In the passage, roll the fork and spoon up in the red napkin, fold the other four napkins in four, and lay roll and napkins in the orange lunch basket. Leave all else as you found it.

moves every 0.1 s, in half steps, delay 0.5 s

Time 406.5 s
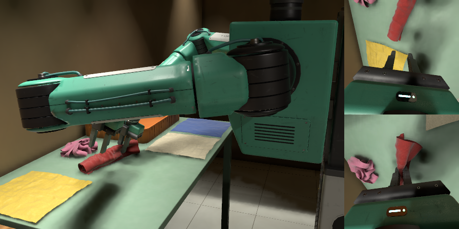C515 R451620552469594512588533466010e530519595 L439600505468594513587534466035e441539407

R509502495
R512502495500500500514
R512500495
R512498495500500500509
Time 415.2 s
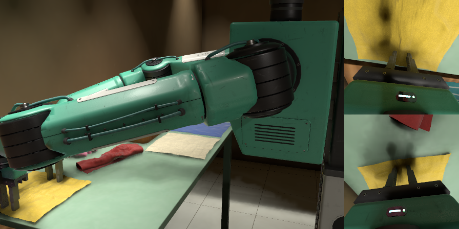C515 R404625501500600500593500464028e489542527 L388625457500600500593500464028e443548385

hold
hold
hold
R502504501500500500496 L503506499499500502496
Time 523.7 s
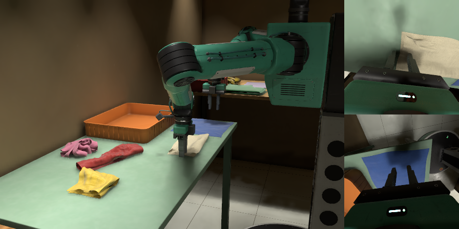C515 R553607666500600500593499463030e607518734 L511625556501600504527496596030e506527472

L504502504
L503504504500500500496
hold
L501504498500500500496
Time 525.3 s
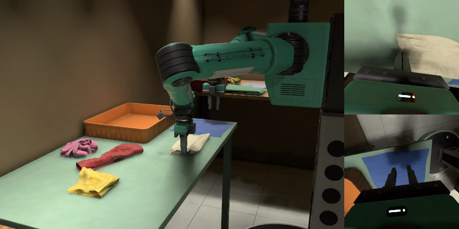C515 R553607667500600500593499463030e607518734 L512625559502600505527495596001e504528474

L501504498500500500500
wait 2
L504484504
L507466512
L509454522
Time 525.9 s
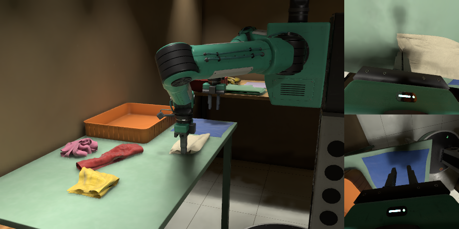C515 R553607667500600500593499463030e607518734 L512625559501600504527496596002e504528474

L510454525
L511458528
L512460530497500501500e483474534
L511460532495500502500
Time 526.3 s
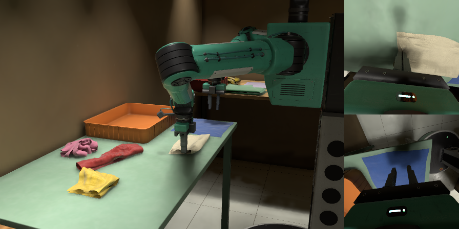C515 R553607667500600500593499463030e607518734 L512623560502600505527495596002e504527474

L512464535495500502500
L513470538495500502500
L513474538495500502500
L515478543492500503500
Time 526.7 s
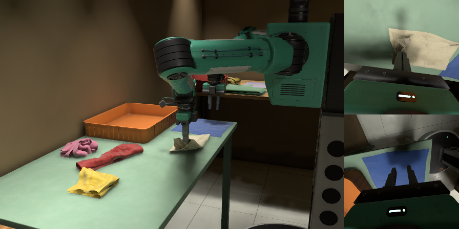C515 R553607667500600500593500463030e607518734 L514614565501600504527496596002e503524477

L517480546489500504500
L516482548488500505500
L516484548488500505500e485484589
L515488541489500504500
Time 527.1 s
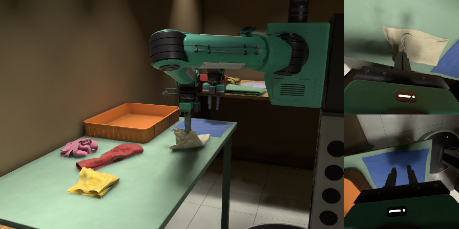C515 R553607667500600500593499463030e607518734 L516606573500600500527500596002e499519487

L511490532492500503500
L506496514496500503500
L503498504
hold
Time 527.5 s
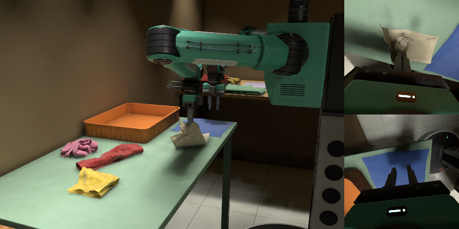C515 R553607667500600500593499463030e607518734 L519603583497600492527509596002e495516503

hold
L501498498
hold
L500498496
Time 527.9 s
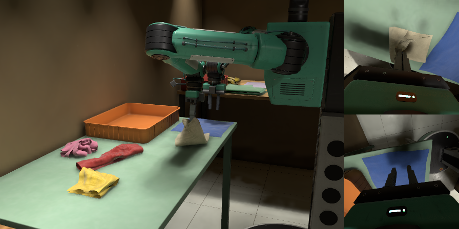C515 R553607667500600500593499463030e607518734 L521601589495599487527514595002e493514515

hold
hold
L501500498
hold
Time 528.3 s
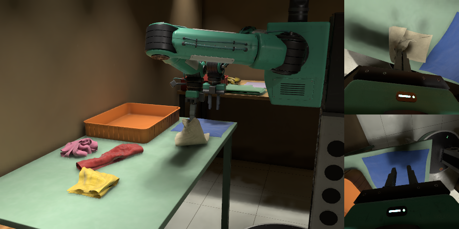C515 R553607667500600500593499463030e607518734 L521601589495599487527514595002e493514515

hold
L501498498
hold
R504498502 L504500506496498503500
R505498507 L505506516491498505500
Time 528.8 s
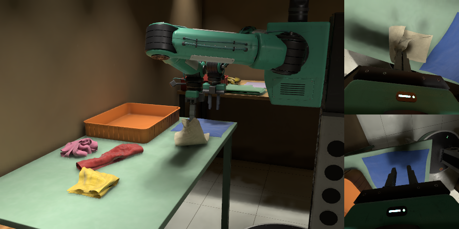C515 R553607667500600500593499463030e607518734 L521601589495599487527514595002e493514515

R505498512 L510510525487498505500
R506498514 L512510530484496505500
R508498515 L512512530483496507500
R509498513 L513514529485496508500
R507498512 L512516526485496508500
R507498512 L509516522483496507500e512506571
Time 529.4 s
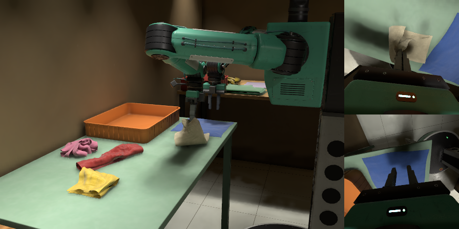C515 R553607667500600500593499464030e608518734 L521602590493598484526517595002e493514519

R506498514 L505518521483496507500
R506498514 L506522519485496508500
R506498514 L507526517485498508500
R507498512 L508526515485498508500
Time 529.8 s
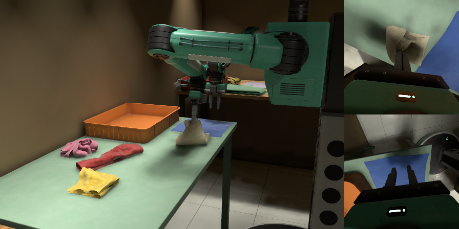C515 R555607671500600499593499463030e612518735 L523605597489595472522530593002e494516535

R506498514 L506528514483498507500
R506498514 L505530513483500507500
R505498512e513496504 L505530512483500507500
R506498510e512494504 L505526509486500506500
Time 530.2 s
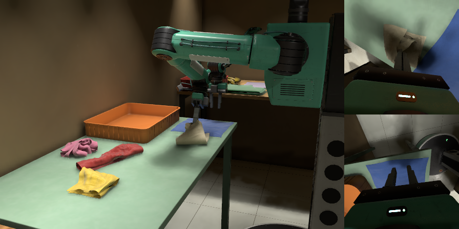C515 R556607674500600499593499463030e617519736 L524608602485591461518541589002e497518550

R504498504 L504518506491500505500
hold
hold
hold
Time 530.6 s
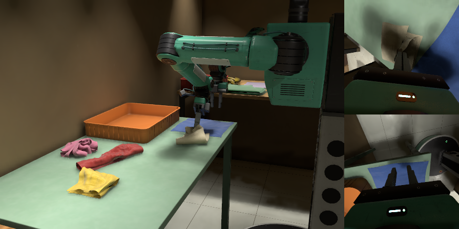C515 R557607678500600499593499464030e621519737 L526616606481584449514554583002e501524562

hold
hold
hold
hold
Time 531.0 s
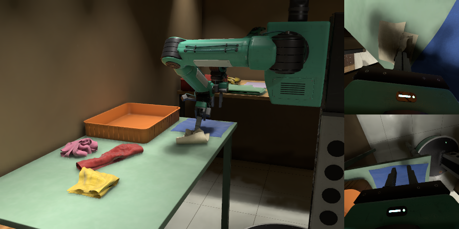C515 R558607679500600499593499463030e622519737 L526620608478579442512561578002e504527569

L503504499
L504508502
L503510504500502500500
L503508504
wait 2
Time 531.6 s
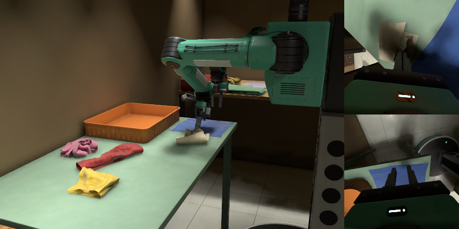C515 R558607679500600499593499463030e622519737 L526620608478579443512561579002e504527569

R500498496
hold
R501498498 L501498498500500500510
L500498496500500500506
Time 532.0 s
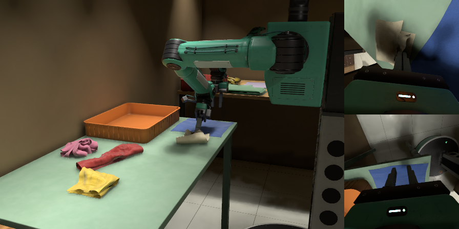C515 R558607679500600499593499463030e622519737 L527622609477579443512561578002e505529570

L501496494500500500507
L501496494
L501496494500500500505
L501496494
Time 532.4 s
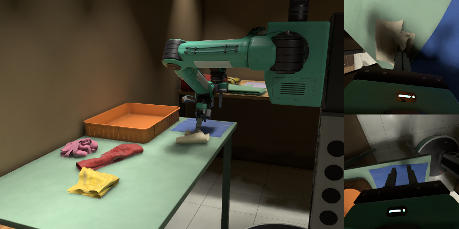C515 R558607679500600499593499463030e622519737 L527622609477579443512561579002e505529570

L501496494
L501494498
L503494504
L508492515
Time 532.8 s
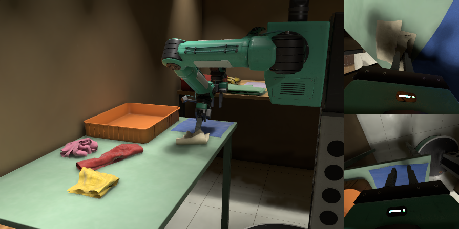C515 R558607679500600499593499463030e622519737 L527622608478579443512561578015e505529569

L511492523
L510490521
L507488512
L502482505508500497500
